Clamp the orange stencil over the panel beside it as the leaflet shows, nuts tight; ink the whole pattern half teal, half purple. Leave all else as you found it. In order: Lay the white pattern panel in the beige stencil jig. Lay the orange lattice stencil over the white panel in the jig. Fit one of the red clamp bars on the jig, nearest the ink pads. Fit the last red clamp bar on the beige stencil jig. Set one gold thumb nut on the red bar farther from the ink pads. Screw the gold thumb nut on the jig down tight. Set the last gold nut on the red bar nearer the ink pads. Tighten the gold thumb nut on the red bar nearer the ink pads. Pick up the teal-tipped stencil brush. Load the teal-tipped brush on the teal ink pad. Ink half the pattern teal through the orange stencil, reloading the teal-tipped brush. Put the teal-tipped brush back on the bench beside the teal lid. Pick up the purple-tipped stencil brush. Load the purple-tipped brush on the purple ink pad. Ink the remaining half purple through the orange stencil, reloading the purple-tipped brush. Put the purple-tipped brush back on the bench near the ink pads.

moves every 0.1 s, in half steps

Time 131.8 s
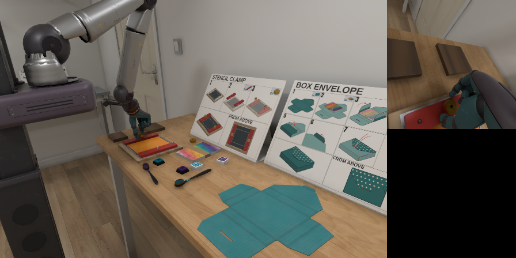C518 R431592525500600500512500599022t516521624i515573625m507544574r490540566l479539560e460459489

R501498494500374500500
R504500493500382500500
R508502494500392500500e621624299
R517500498500402498500e603660305
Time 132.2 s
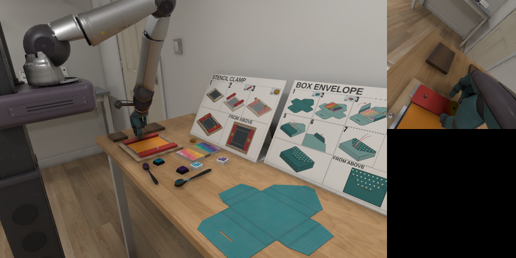C518 R430593524500600498444501583022t516521624i515573625m507544574r490540566l479539560e476466466

R518494502502400499500e566666352
R511492505504390501500e533648426
R503496503501378502500
R500498500500370502500
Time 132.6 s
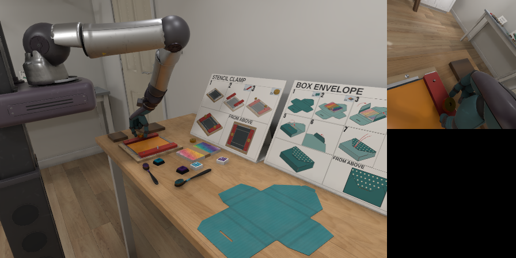C518 R433592524501600500404501530022t516521624i515573625m507544574r490540566l479539560e485491448

R498498500500374502500t499510500i500490500
R498498500500394502500t500509499i501491499m500500499r500500499l500500499
R499498496498424501500t501522494i504475493m500500497r500500498l500500497e484512564
Rt504536485i507462483r500500497l501500497
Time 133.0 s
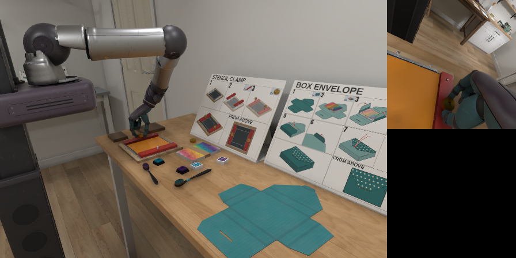C518 R433592525500600501404500471011t515529624i515565624m507544572r490540564l478539558e482497462

R499498496498494500500t505537483i507464482m500500497r500500497
R499496496498528500500t505536484i507466484m500500497r500500497l501501497
R499498496500562500500t506539481i507464481m500500497r500500497
R499498496500596500500m500500497r500500497l500500498e519484416
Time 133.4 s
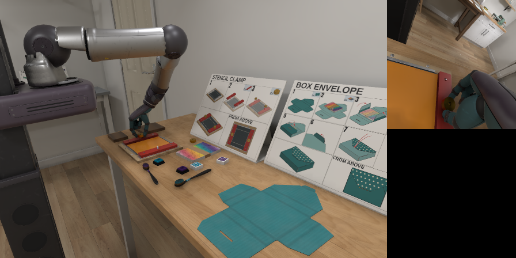C518 R433592525500600500400500490010t513529624i515564624m507544569r490540561l479540555e483497460

R499498496500622500500m500500497r500500497l500500498
R499498498500636500500t508538482i507464482m500500497l500500498
R497498497502634500500t508536483i506466483m500500497r500501498l500501498
R495498497501622502500t508535484i506467484m500500497l500501498
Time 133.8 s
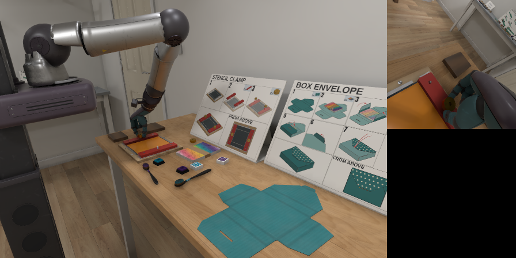C518 R433592524501600499422502562010t513529624i516564624m507544565r490540558l479540552e485487448

R493498496501612502500t508533485i506469486m500501498r500501499
R492496498503612505500i505470486m500501498r499501499l500501499e406346676
R496496501504618501500t510532486i506471487e387384686
R500496500502628499500i505473488r500501499
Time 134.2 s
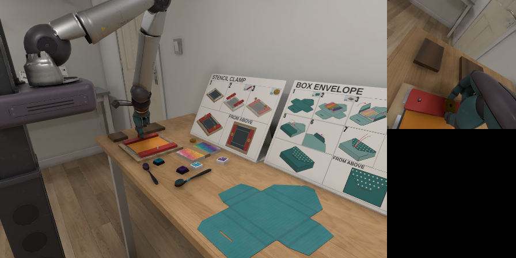C518 R432592525498600500478500598011t509528623i515562624m507545562r490541557l478541551e472462472

R502496499501634496500
R502496499499638496500t514533486i505475489r500501499
R501496496499638496500t514534486r499501499e430518596
R499496496499638498500t514535485i505474489
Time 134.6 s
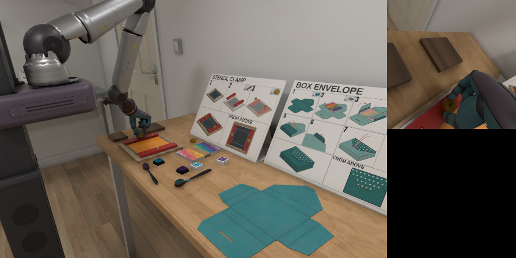C518 R433592525499600500556500583011t512528624i515563624m507545562r490542556l478542551e457460493

R499496496499640498500
R497496497500640498500t510534485e463536550
R496496499500640498500t508533486i505474489
R496496499500640498500t507531487i505474489
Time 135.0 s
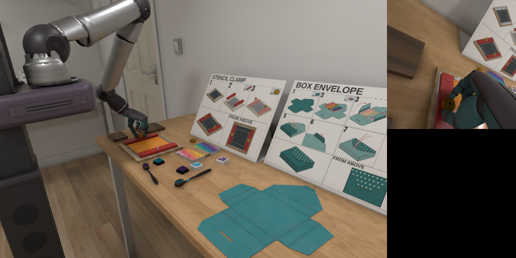C518 R433592524499600501599500514011t515529624i515564625m507545562r489543556l478542551e451466502

R496496499498640500500i505474489e507546512
R496496499498640500500t507530488
R498496500500638500500
R498496500500626500500t506531487i505471488
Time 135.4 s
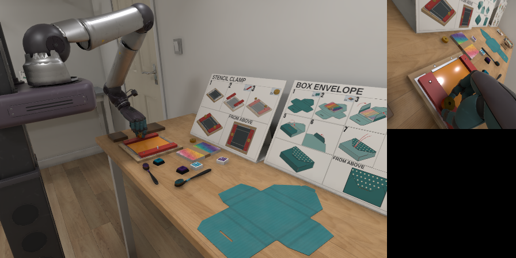C518 R432592524500600501578500437011t517530623i515565625m507545562r489543556l478542551e453474503

R500496500500604500500t506532486i506470487
R502496500500574500500
Rt505533485i505468485
R502496499500518500500
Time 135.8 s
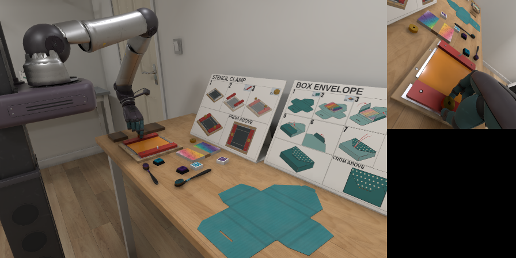C518 R432592524500600500547500412010t518530623i515565625m507545562r489543556l478542551e457478501

Rt504532486i506469486
R502496499t503531486
hold
Rt502516495i503484495
Rt501500500i500499500
R502496499500500498500t500498500i500502500
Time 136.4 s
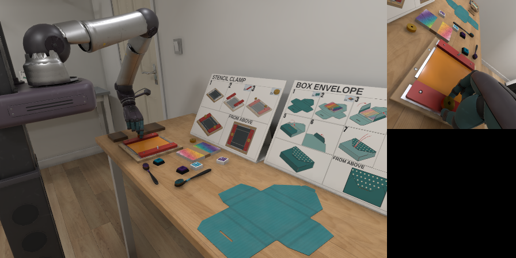C518 R432592524499600500545500411012t518529624i515566625m507545562r489543556l478542551e457479501

Rt500496500i500504500
Rt499493500i500505500m500499503r500499502l500499501
Rt498494500i500506500m500498507r501497503l500499503
Ri500502500m499499509r500498506
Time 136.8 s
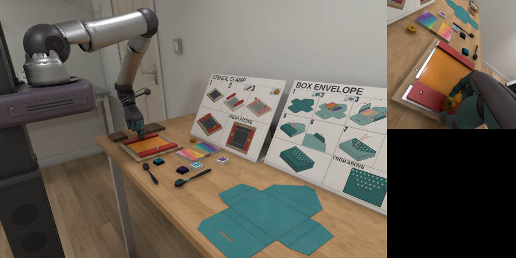C518 R432592524500600500546500411020t517523624i515572625m507544565r490541558l478541552e457478501

Rr500499504l501498506
R500498498500488500500t499500501m500500505r500500503l501500503
R500498498500466500500m500500502r500500502l500501503
R499498498500434500500m500500502r500500502l500500502
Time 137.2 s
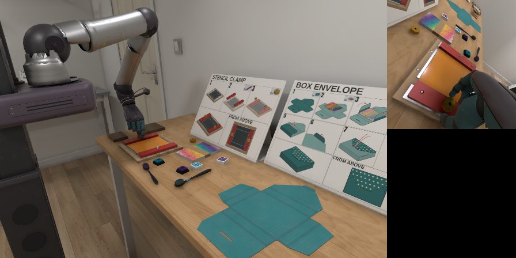C518 R433592525500600500552500414021t516521624i515572625m506543573r490540562l478540557e457478501

R499500496500400500500r500500502l500500502
R499498498500378498500r500500502e474464512
R499498498500368498500r500500502l501500501
R499498498500364498500
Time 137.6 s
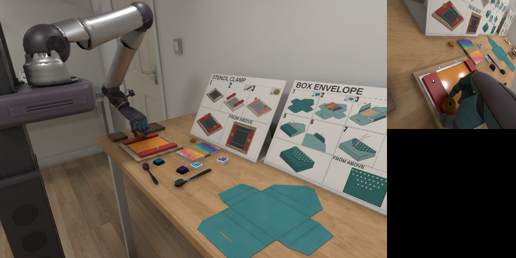C518 R433592525500600500594500465021t515522625i515572625m506543574r490540565l478540559e452472503

R499498498500364500500
R499498498500364500500l500499500
R499498498500364500500e514460470
R499498498500364500500
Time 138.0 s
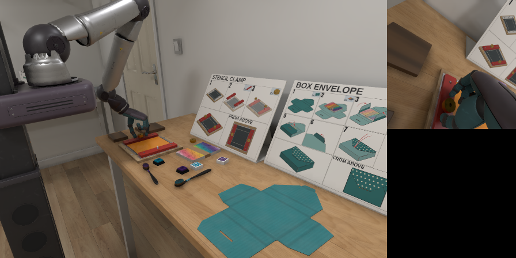C518 R433592525500600500589500545021t515522625i515572625m506543574r490540566l479539559e451464501

R499498498502364500500
R497498497502364500500e555472429
R497498497502366500500
R499498496502370500500
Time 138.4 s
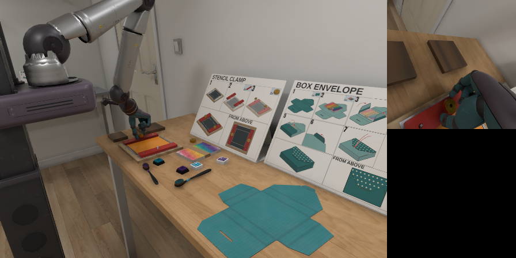C518 R432592525500600500527500596021t515522625i515572625m506543574r490540566l479539559e459459491

R501498496502376500500
R503500495502382500500e604544351
R505500495500392500500
R513500497500402498500e611648297
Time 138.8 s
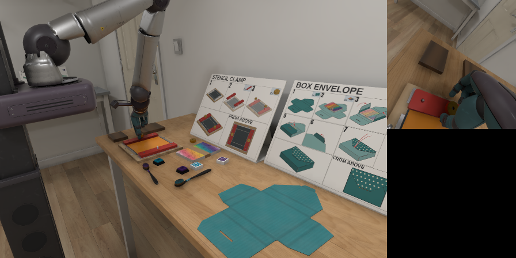C518 R430592524499600499456500590021t515522625i515572625m506543574r490540566l479539559e475464469

R520498501503408497500e577664334
R514494503502398499500
R505494503501384502500
R500496502500372502500
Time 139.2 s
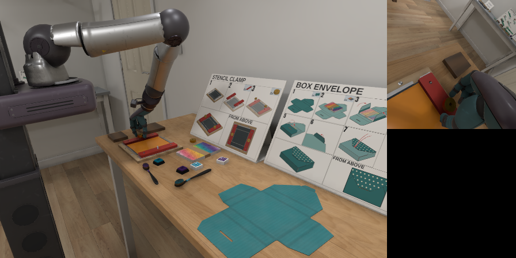C518 R433592524501600500412501547021t515522625i515572625m506543574r490540566l479539559e485489448

R498498500500368502500t500505500i500496500
R498498500500384502500i500490500
R498498500498408501500t500505500i500501500
R498498500498444501500t500505500
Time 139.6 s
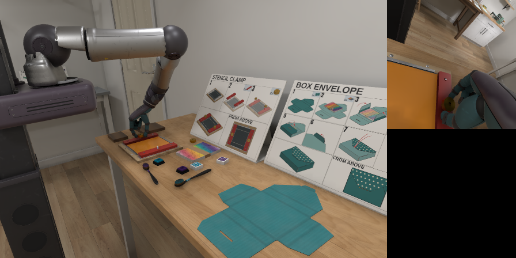C518 R433592525500600501402500479014t516526625i515568626m506543574r490540566l479539559e482497461

R499498498498476500500t500506498i501493498
R499498496500512500500t501522492i503474492m500500498r500501498l500500498e503506486
R499498496500544500500t503536483i506461483m500500497r500500497l501500497
R499498498500580500500t505541479i507461480m500500497r500500497
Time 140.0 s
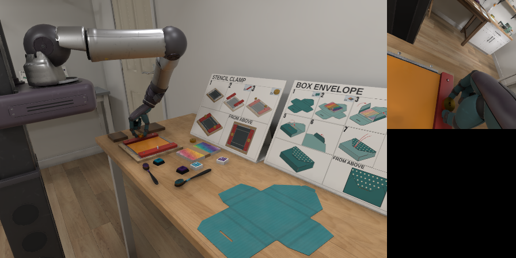C518 R433592524500600500402500478010t515529624i515565624m506543572r490540564l479539558e482498461

R499498498500610500500m500500497r500500497l501501497
R499498498500628500500m500500497r500500497
R499498498502634500500i506462480m500500497l500501498e506422442
R497498497502626500500t508539481i506463481m500500497r500500497l500500498
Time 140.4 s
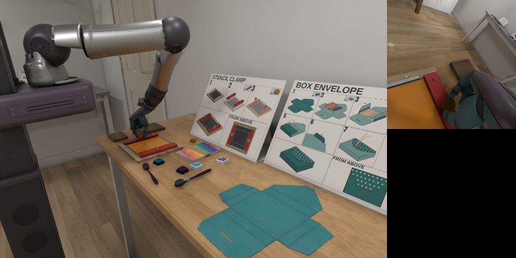C518 R433592524501600499411501546009t513530624i517565624m506543568r490540561l479540555e485490448

R495500497502614500500t509537482i506464482m500500497l500500498
R492498498501606502500t509535484i506466484m500500497r500501497l500501498
R494496500501608502500t509534485i506468486m500500497l500501498e392356693
R498496501502618500500t509532487i505471488m500501498
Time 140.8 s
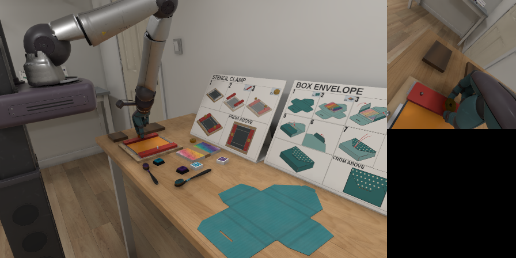C518 R432592524498600499460500592010t511528624i515563624m506543565r490541557l478541552e475464468

R500496500501624496500t510531487i505474489r500501499l500501499e393456655
R502498499500628494500t510528489i504478491m500501499
R500498498499632496500t510526491i503480493m500501499r500501499
R500498498499634498500i503481493r499501499
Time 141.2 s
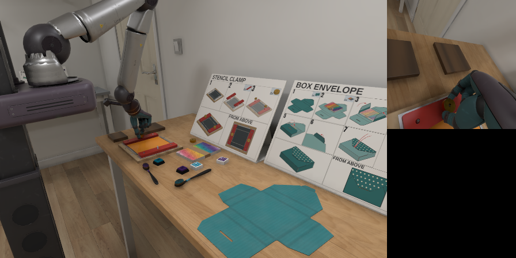C518 R433592525498600501535500594012t514527624i516563625m506545563r490542556l478542551e459459491

R497498497499636498500t508529489i503478491e442526574
R497498497497636497500t507529489r500501500
R496498499497638497500t505531488i504476490
R494498499498638500500t504532487i504475489e484538531
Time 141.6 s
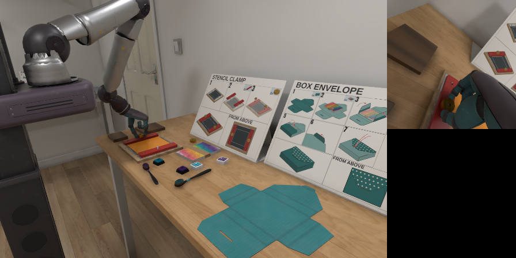C518 R433592524500600501592500538012t517528624i515563625m506545562r490543556l478542551e450464502

R494498499500638500500
R496498499500638502500
R496498501500638502500t505534486i503472487
R496498501500636502500t507537484i503469485
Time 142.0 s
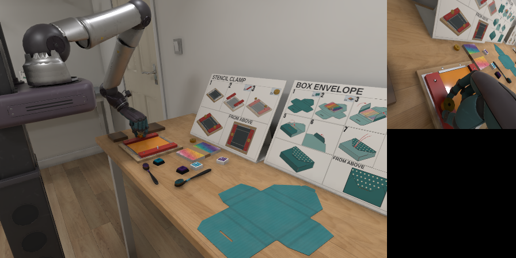C518 R433592524500600501590500457011t514528624i519563625m506545562r490543556l478542551e452472504

R496498501500620502500t508538482i503467483
R496496501500596502500t509538483i504468484
R496496501500562502500t507535485i505470486
Rt505533486i505472487
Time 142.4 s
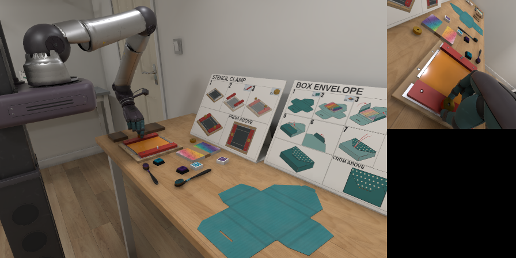C518 R432592524500600500549500413011t518528624i516563625m506545562r490543556l478542551e456477502

Rt503531487i504473488
R500498500t502529488i505475489
Rt502528489i504475490
Rt502527490i501476490
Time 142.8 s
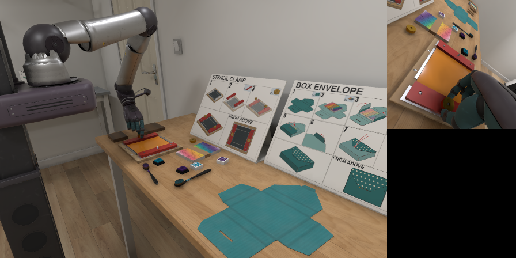C518 R432592524500600500545500411011t518529624i518564625m506545562r490543556l478542551e456478501

Rt502511497i500490497
Rt503499500i498500500
Rt503497500i501503500
Rt502496500i501504500
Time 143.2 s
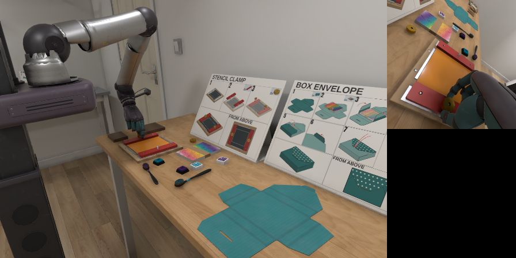C518 R432592524500600500545500411014t517526624i519566625m506545562r490543556l478542551e456477501

Rt500493500i499507500m500499504r500499502l501498502
Rt498495500i497506500m500499506r500498506l501498503
Rt498497500i497502500m500500506r500499505l501498506
R499498498t498500500i497500500m500500506r500499503l500499505
